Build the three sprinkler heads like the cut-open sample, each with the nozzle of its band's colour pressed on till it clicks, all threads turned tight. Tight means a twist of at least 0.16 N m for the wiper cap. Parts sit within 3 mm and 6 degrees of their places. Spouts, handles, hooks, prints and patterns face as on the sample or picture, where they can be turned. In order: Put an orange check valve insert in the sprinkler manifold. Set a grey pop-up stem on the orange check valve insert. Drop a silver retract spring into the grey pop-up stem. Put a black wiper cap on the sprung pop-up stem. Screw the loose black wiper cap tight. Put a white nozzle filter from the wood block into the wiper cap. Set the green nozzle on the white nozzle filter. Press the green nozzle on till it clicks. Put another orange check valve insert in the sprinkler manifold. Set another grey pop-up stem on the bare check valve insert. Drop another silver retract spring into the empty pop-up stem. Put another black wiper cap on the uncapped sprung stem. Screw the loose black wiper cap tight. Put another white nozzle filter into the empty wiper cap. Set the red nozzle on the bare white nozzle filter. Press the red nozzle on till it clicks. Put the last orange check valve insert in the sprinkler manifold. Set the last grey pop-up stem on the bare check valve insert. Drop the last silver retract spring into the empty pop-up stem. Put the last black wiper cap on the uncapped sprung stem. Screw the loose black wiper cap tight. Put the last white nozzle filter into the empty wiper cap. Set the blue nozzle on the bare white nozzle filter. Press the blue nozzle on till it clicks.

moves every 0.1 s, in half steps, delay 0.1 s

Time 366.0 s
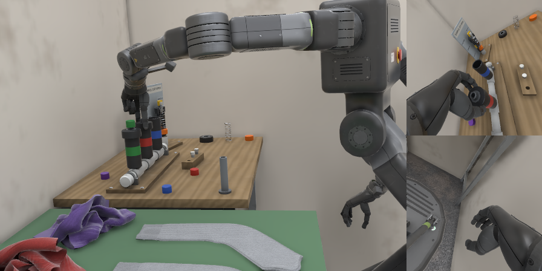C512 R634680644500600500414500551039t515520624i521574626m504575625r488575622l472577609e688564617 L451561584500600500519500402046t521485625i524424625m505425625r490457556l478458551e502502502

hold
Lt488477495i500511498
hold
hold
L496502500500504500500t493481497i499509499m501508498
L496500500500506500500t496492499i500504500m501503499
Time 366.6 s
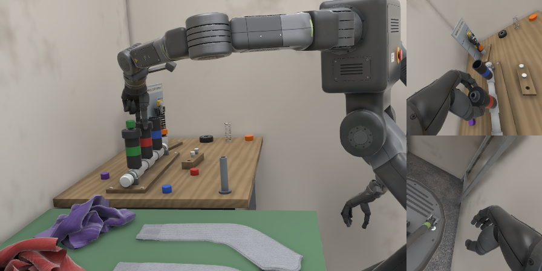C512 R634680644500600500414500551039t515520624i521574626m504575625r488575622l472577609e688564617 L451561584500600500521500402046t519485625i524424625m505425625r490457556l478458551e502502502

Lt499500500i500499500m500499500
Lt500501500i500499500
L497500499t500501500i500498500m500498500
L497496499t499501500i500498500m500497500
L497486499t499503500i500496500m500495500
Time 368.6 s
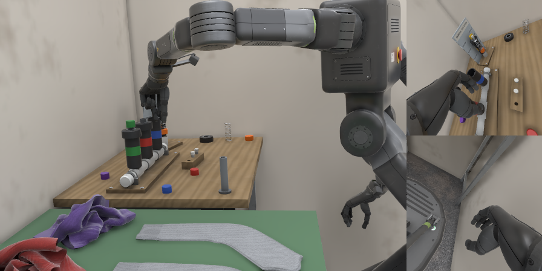C512 R634680644500600500414500551039t515520624i521574626m504575625r488575622l472577609e688564617 L467559589500600500543500410030t515477625i524431626m507431626r490460566l479461559e504496497

L575562531499460498500t500498500
L569566527500460500500
L558570524502460499500
L543566518502466499500
L523558510500472500500
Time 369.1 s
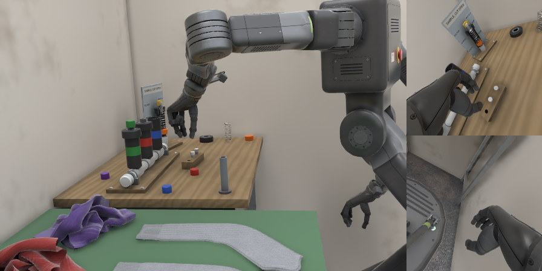C512 R634680644500600500414500551039t515520624i521574626m504575625r488575622l472577609e688564617 L484575596501600500570499428027t516474625i524432626m506432626r490460566l479461559e501501502

L511540503500482500500
L501520502
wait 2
L497500499500500500500
hold
L497502499t499496500i500503500m500504500
L497516499500496500500t499493500i500506500m500506500
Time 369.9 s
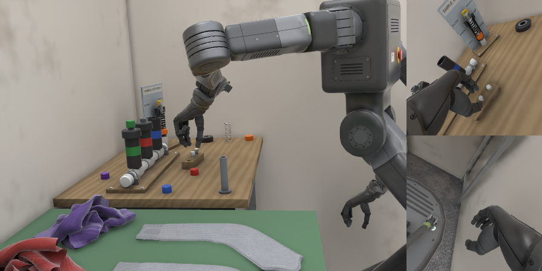C512 R634680644500600500414500551039t515520624i521574626m504575625r488575622l472577609e688564617 L487582597500600500577500436027t516474625i524432626m506432626r490460566l479461559e500507507

L497528499500494500500i500506500m500506500e498508508
L497534499t500493500i500506500m500506500
L497528499500500500500t500494500i500506500m500506500
L497520499t500494500i500506500m500506500
L497510499500502500500t500498499i500506499
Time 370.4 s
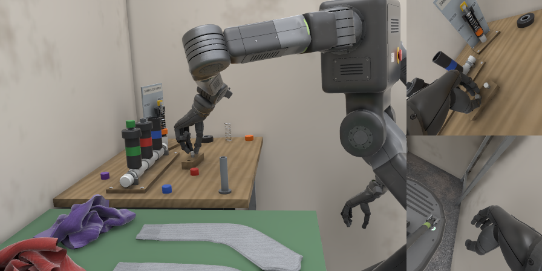C512 R634680644500600500414500551039t515520624i521574626m504575625r488575622l472577609e688564617 L487587597500600500579500438009t515465625i524441626m506441626r490460566l479461559e500510508

Lt501493498i499503499m500502499
L497502499500502500500t502488496i499504498m500503498r500500497l500499498
L497502499500502500500t502483494i498505497m499505497l501500497
L497500499t502485495i499507497r500500497l501499497
L497490499500502500500r500500497l501499498
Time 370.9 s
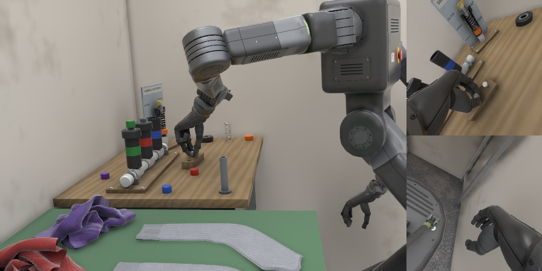C512 R634680644500600500414500551039t515520624i521574626m504575625r488575622l472577609e688564617 L487588597500600500578500437006t515463625i524442626m506443626r490460564l479461558e500510508

L497476499t501488496r500500497l501500498
L497464499r500500497l500500498
L495456498
L486448496r500499497l500500498
L473436492e504460482
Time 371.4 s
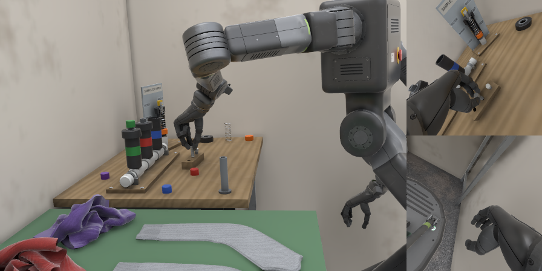C512 R634680644500600500414500551039t515520624i521574626m504575625r488575622l472577609e688564617 L487582597500600500577500436005t515462624i525442625m506443625r490460560l479460554e500507507

L455422483i497508497r500499498l500499498e508452473
L439410478e512448467
L429408472r500499498
L424408472
L419410471i499509497r499499499l500499499
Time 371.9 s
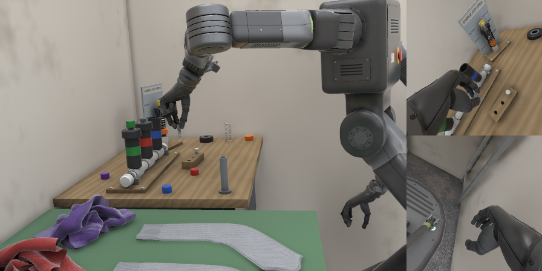C512 R634680644500600500414500551039t515520624i521574626m504575625r488575622l472577609e689564617 L476563593500600500577500436005t515462624i524441626m505444625r490459557l478459552e502497500

L415416468
L415428468
L420444468
L435478476
L455508483e500498500
